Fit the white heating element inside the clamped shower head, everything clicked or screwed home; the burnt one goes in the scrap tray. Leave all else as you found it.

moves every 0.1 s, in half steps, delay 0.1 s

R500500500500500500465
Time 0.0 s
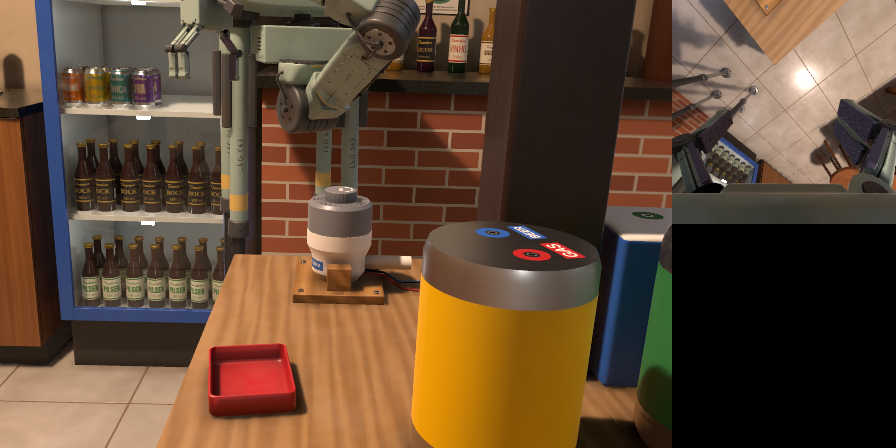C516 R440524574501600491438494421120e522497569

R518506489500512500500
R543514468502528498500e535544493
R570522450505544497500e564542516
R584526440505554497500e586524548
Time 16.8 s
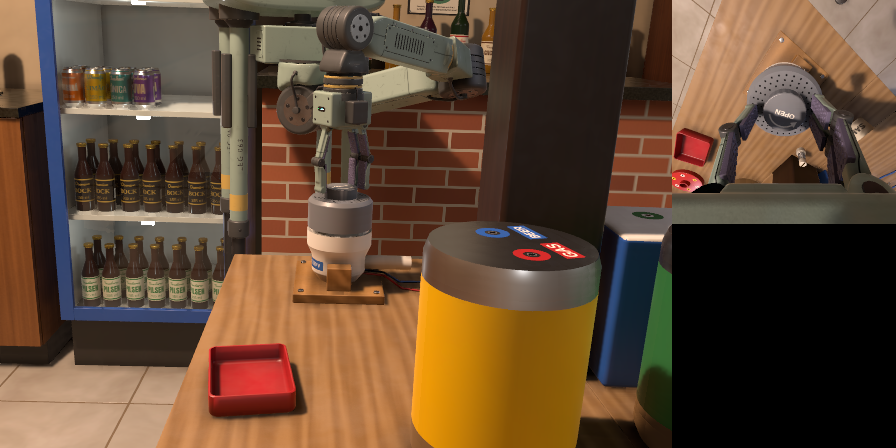C516 R503560531500600500584500554064e562519596

hold
hold
hold
hold
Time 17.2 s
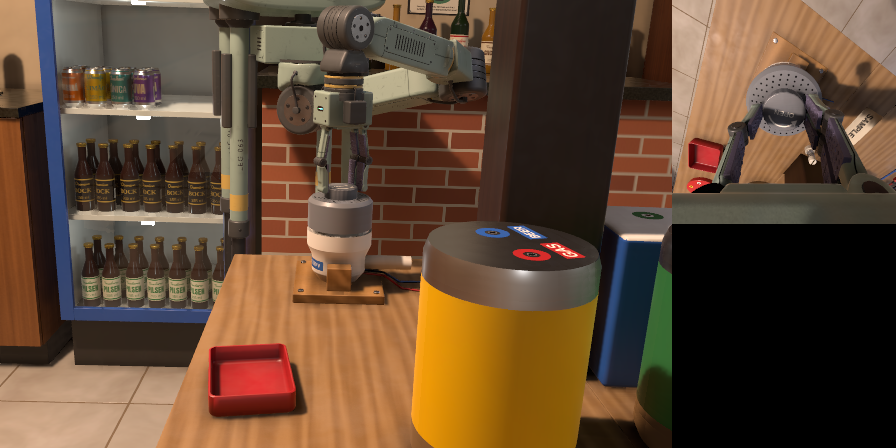C516 R503560531500600500586500551053e562519596

hold
hold
hold
R498498500500472500500e497484504
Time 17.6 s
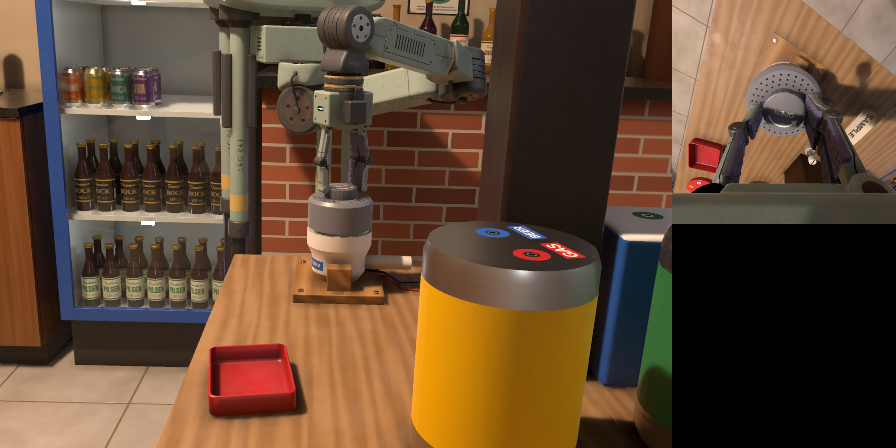C516 R503560531500600500586500551053e562519596

R498496500500442500500
R498494500500418500500e494466511
R498494500500408502500
R498494500500402502500e492460515
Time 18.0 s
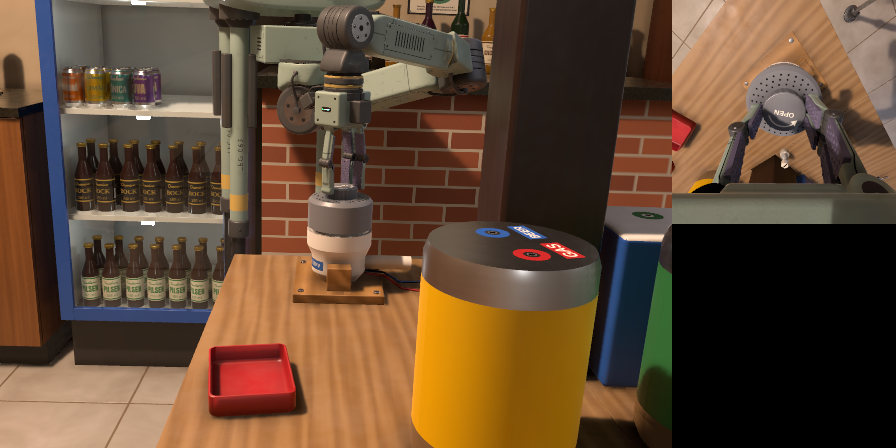C516 R503560531500600500548500588053e561513598

R498494500500402500500
R498494500500402500500
R498494502500406500500e500494502
R498494502500418500500
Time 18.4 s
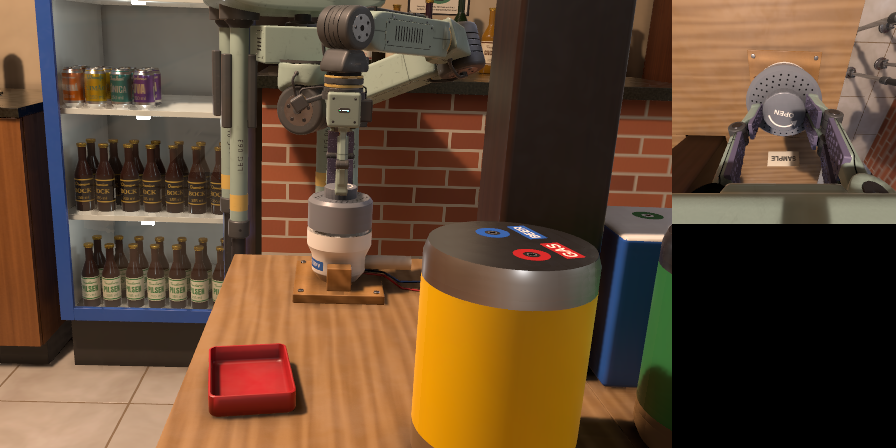C516 R503560530500600500479500598053e560508600

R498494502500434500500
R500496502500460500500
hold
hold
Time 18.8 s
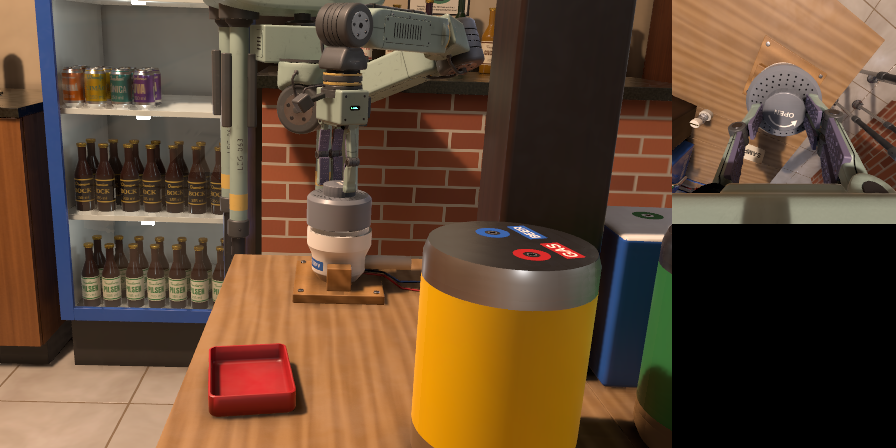C516 R503559531500600500450500586053e559506601

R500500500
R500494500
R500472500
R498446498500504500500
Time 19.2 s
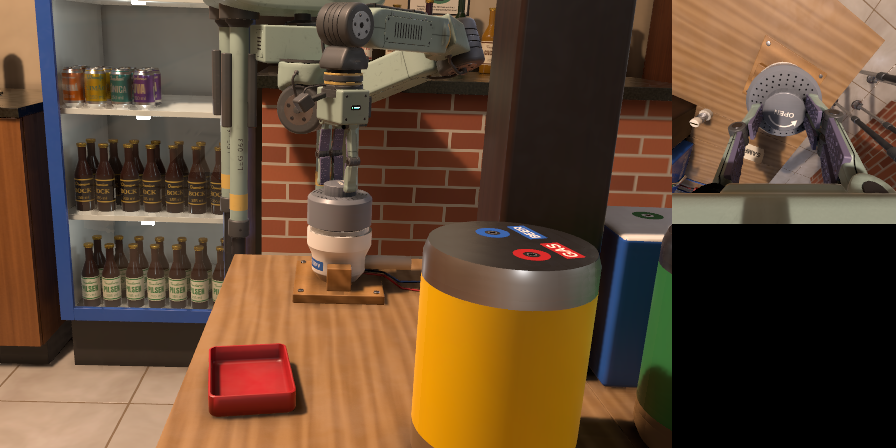C516 R503555530500600500450500587054e559505601

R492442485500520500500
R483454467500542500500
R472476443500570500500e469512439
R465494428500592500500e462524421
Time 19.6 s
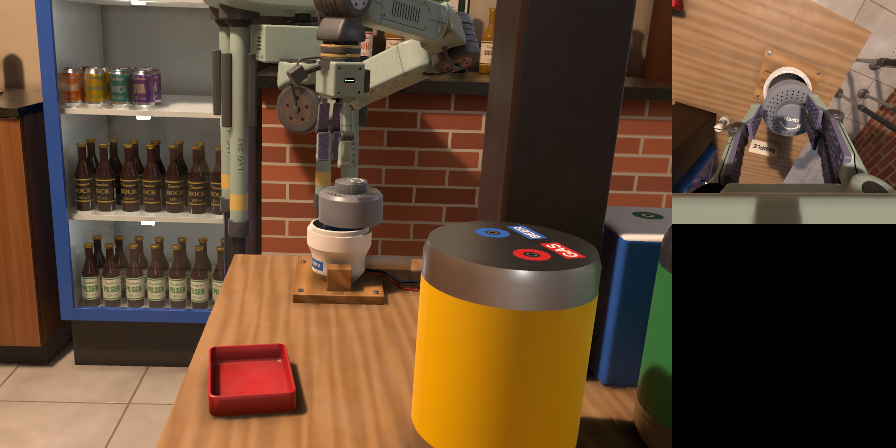C516 R500547524500600500478500597052e554505594

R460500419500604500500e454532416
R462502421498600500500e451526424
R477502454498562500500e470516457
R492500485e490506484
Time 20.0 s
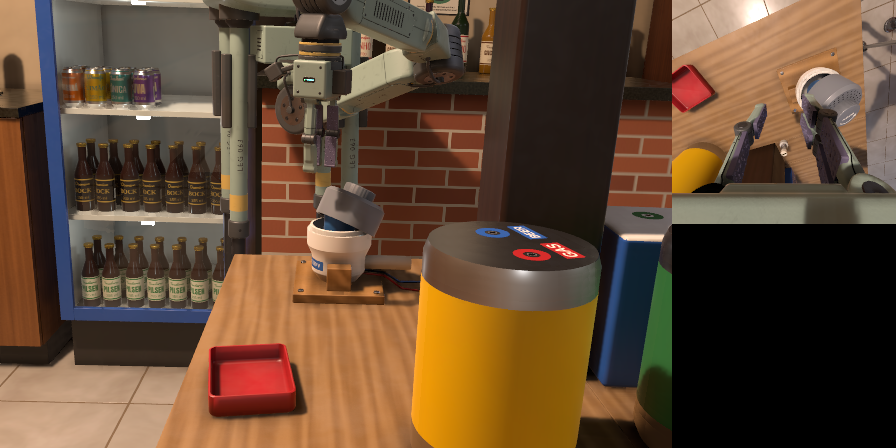C516 R492547509500600501541499591044e545510579

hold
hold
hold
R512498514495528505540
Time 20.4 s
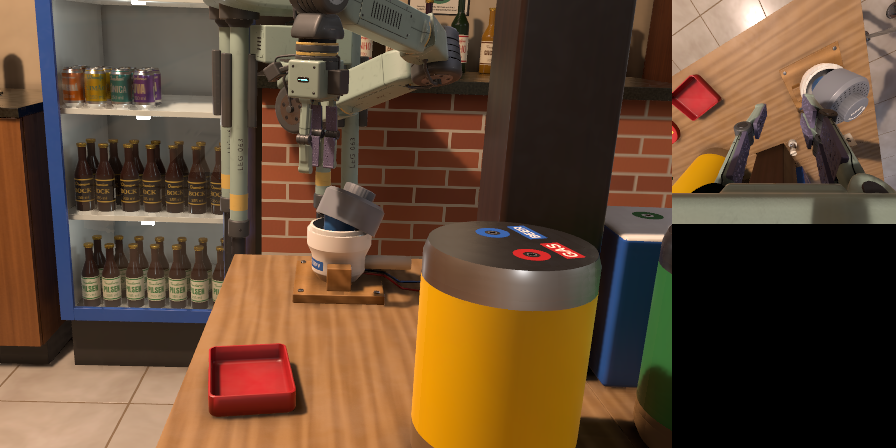C516 R493547510499600500543500590044e545510579

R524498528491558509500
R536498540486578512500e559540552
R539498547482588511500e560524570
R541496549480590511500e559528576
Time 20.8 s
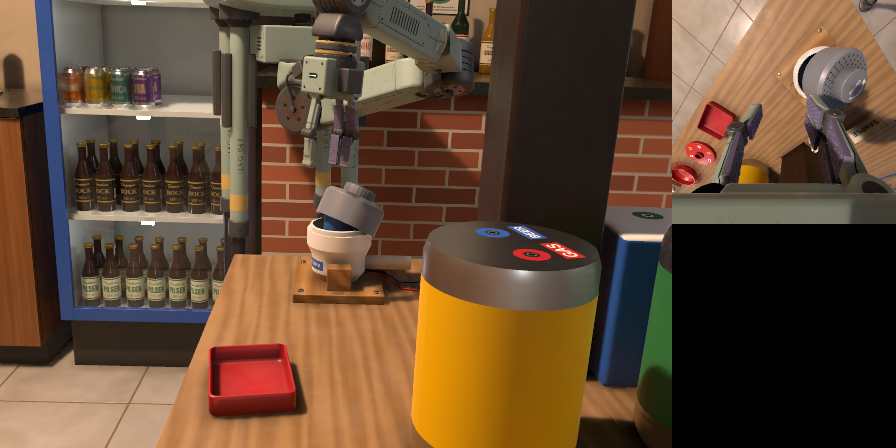C516 R499547517490599493581512558064e557516589

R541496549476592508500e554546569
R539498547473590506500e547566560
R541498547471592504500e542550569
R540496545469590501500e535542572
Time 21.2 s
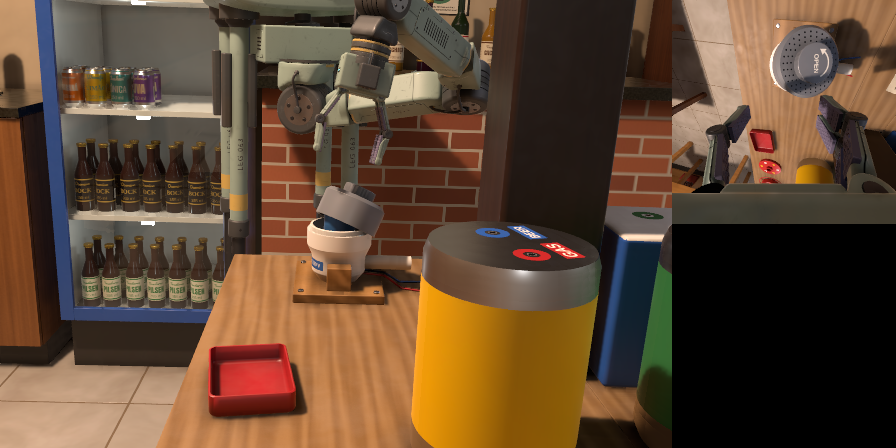C516 R508546527478596484597521493084e567527604

R539498547465588501500e530562565
R537508546466580499500e524576556
R532518539468568497500
R516532529480544497500
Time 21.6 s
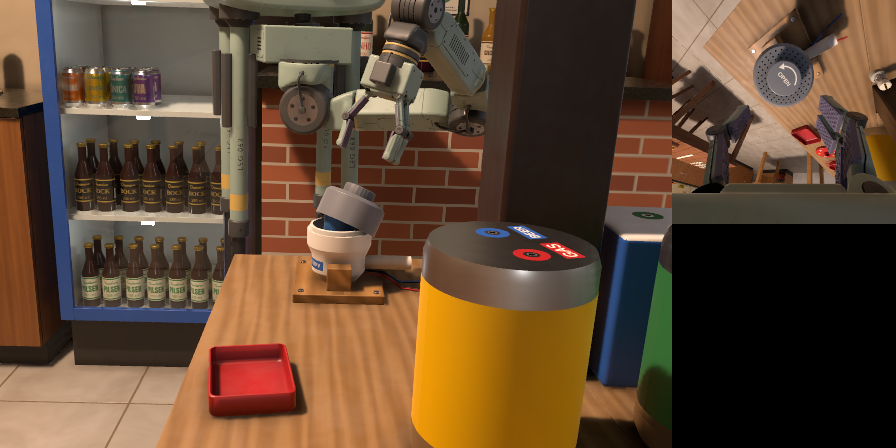C516 R516548537466591475574510433084e572541617

R505542519490522498500
R501532508
hold
hold
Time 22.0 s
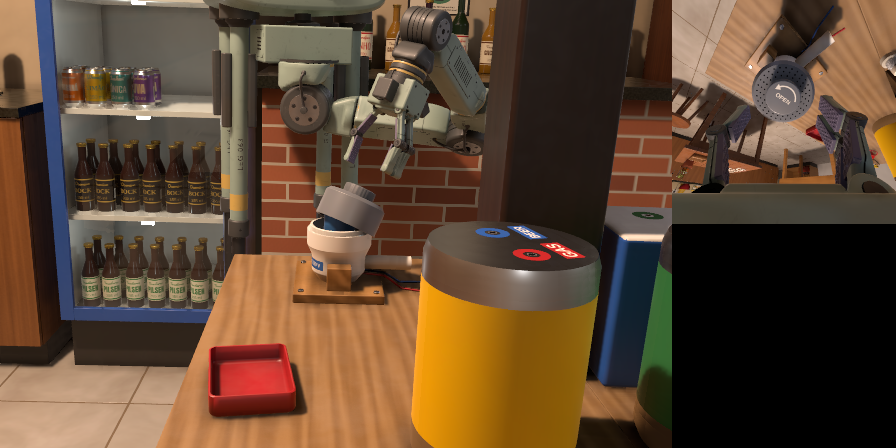C516 R516553539465590475570508429084e573549620

hold
hold
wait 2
R494518497500500500488
R489536494
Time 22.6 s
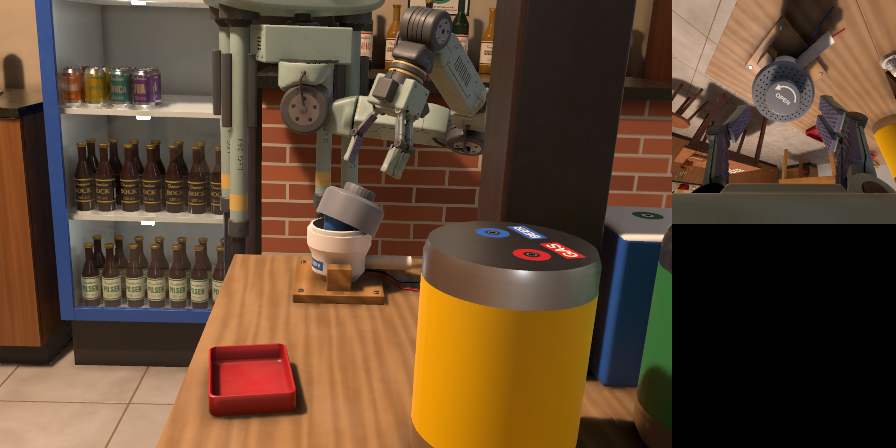C516 R516554539465591475570508429084e573549620

R487538494
R488528496e498510500
R490522496
R495518495
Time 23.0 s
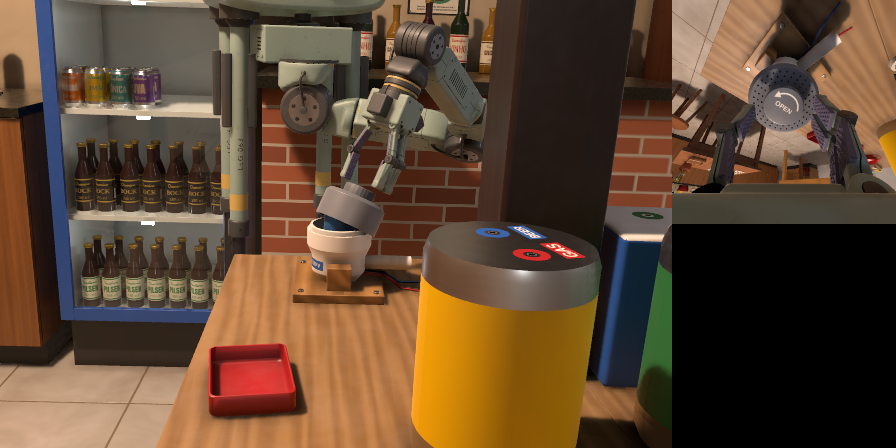C516 R513561538465591476570508429072e572553620

R496512497
hold
hold
R500500500500500500469
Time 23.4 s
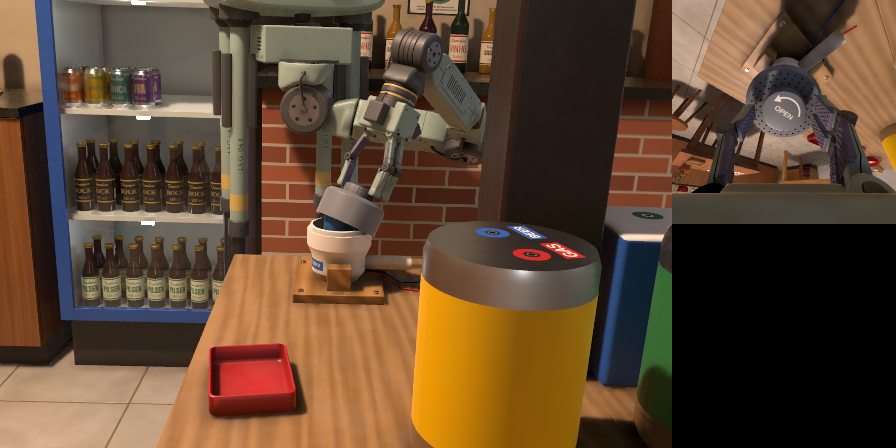C516 R513563537465590475570508429072e572554620

hold
hold
hold
hold
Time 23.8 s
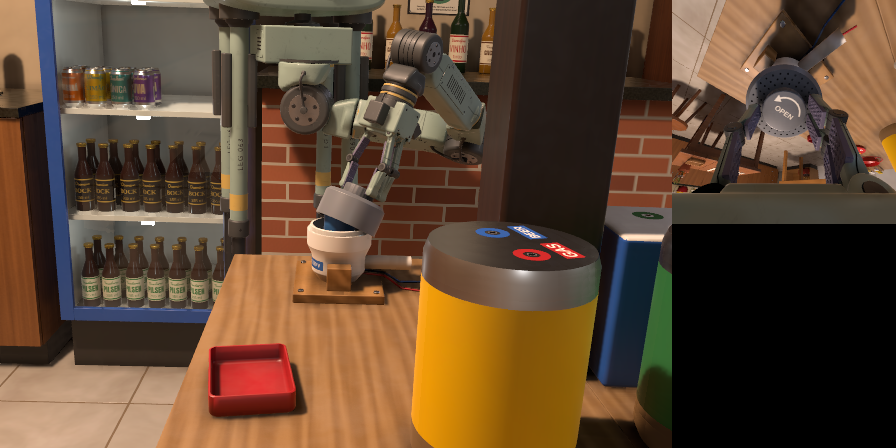C516 R513563537465590475570508429054e572554620

hold
hold
hold
hold
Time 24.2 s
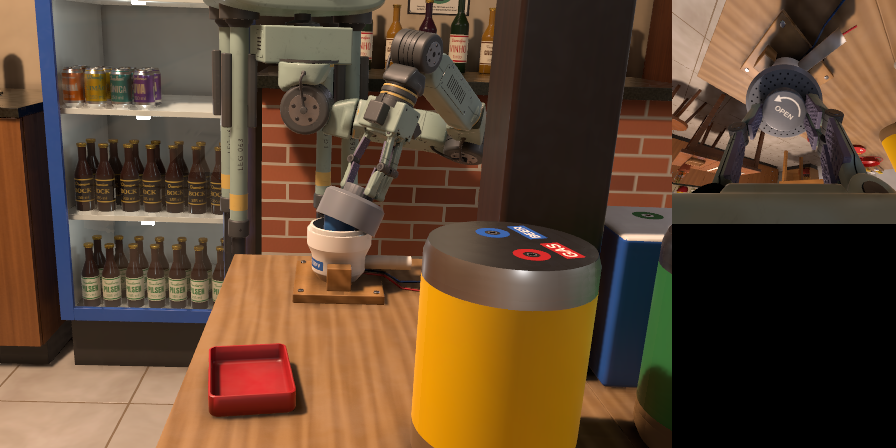C516 R513563537465590476570508429053e572554620

hold
R496488497503500496500
R491476495505500491500
R485468490510500485500
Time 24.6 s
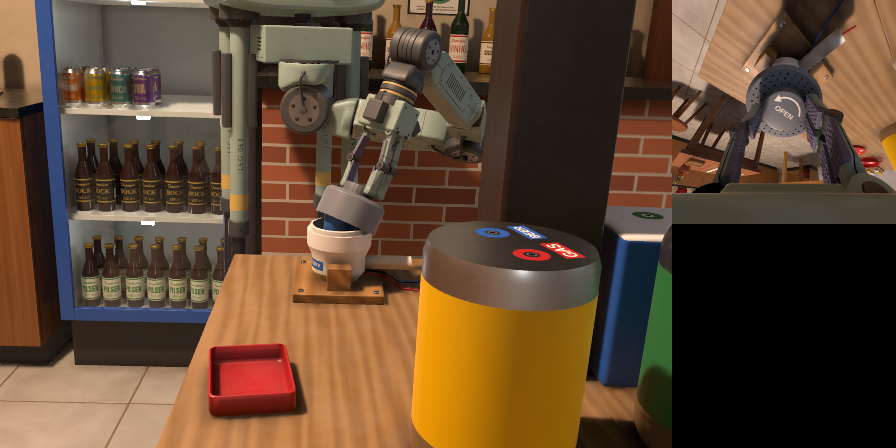C516 R512560537468592477571507429053e572550617

R484470487513500482500
R482470487513500480500e487394464
R480472487513500480500e481388467
R480470485516500478500e470390459
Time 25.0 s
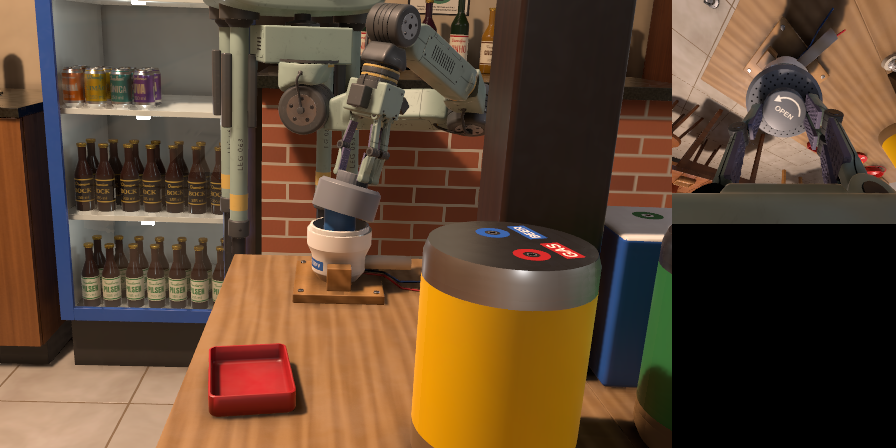C516 R508554534482597487571504430053e569530608

R478474482516500478500e463406454
R477474478516504476500e456418447
R470476469514514478500e449440435
R463486442506538487500e444472418
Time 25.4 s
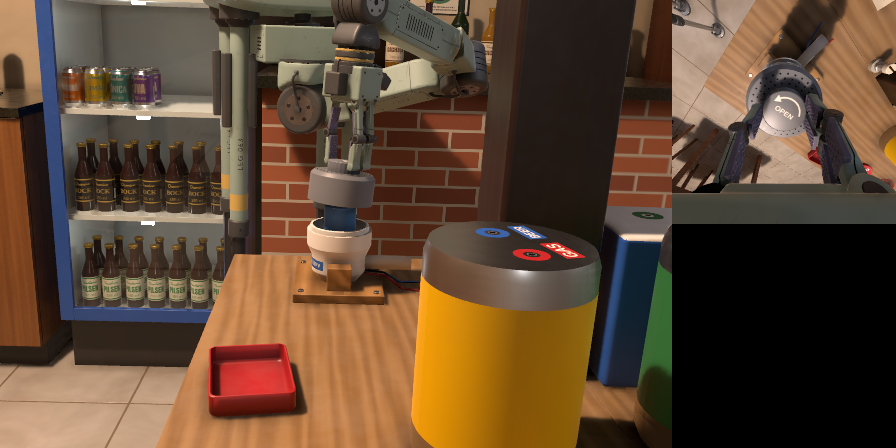C516 R502548528499600500566500425053e560514596

R453494412501564494500e439498408
R448500395498578498500e432512402
R444502390498584500500e422494413
R443504386498586502500e413490420
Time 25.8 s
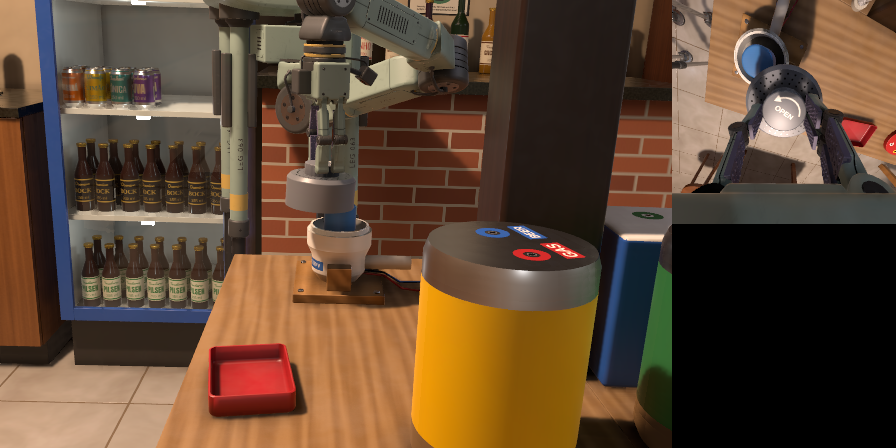C516 R491548506500600501516501401053e545513577

R446512390496584501500e411502421
R454544408496572499500e429530434
R467580428496554499500e453544450
R482606459498530500500e486554474
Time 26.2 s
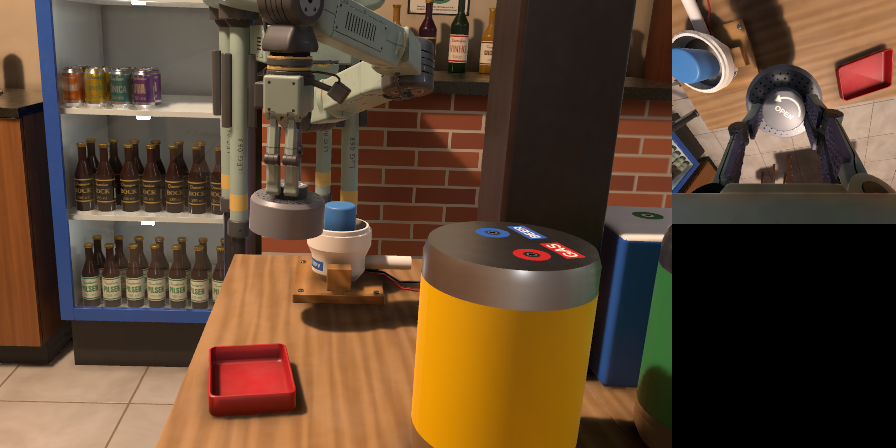C516 R483556489500600501472501404053e530517563

R494618485498512502500e514562490
R500618498e524562500
R502606500e520556501
R502578500500500500500e510540500
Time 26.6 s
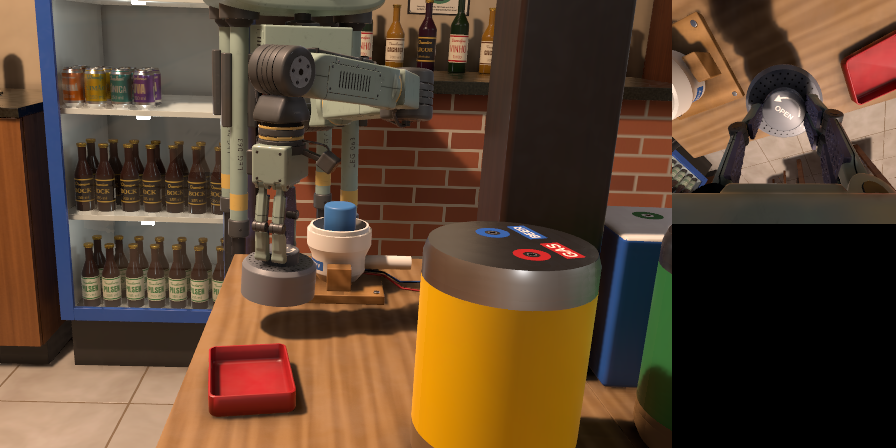C516 R482582487500600500467500405053e532530562

R500548502e504526499
R500530502e504516501
R500524502e500510498
R502514500
